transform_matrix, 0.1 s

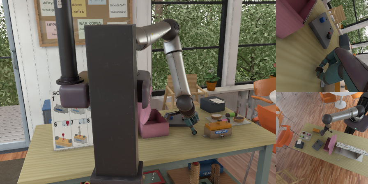R 370 -325 23, 2 -41 -91, 100 5 0, 3, tips 15 34 124, 16 59 125, 7 45 63, -10 42 56, -22 41 51. Base. Camera -823 -139 589, 96 8 -28, 8 -100 -2
matrix: -0.046 0.999 0.023 0.370 0.912 0.052 -0.406 -0.325 -0.407 0.002 -0.913 0.023; gripper: 0.003; thumb: 0.015 0.034 0.124; index: 0.016 0.059 0.125; middle: 0.007 0.045 0.063; ring: -0.010 0.042 0.056; little: -0.022 0.041 0.051
base: 0.000 0.000 0.000

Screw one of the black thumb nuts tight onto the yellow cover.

matrix: -0.046 0.999 0.022 0.367 0.913 0.051 -0.405 -0.319 -0.406 0.001 -0.914 0.021; gripper: 0.000; thumb: 0.016 0.045 0.120; index: 0.018 0.048 0.122; middle: 0.007 0.044 0.063; ring: -0.010 0.043 0.056; little: -0.022 0.042 0.051
